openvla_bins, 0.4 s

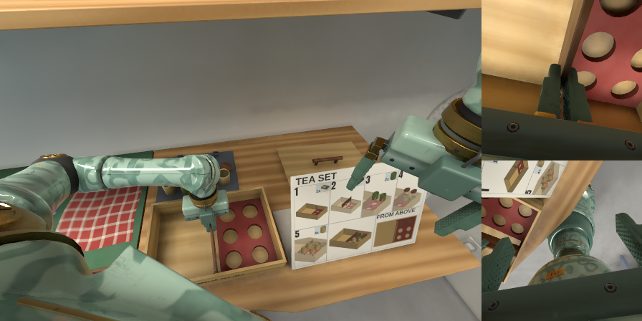R 231 62 283, -1 67 74, 80 46 -40, 110. L -86 190 547, 3 79 61, 98 -13 13, 5. Base. Head 25 48. Camera 641, 0 -67 -74

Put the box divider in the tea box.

128 128 128 128 128 128 255 129 119 119 131 128 128 0 128 128 128 128 128
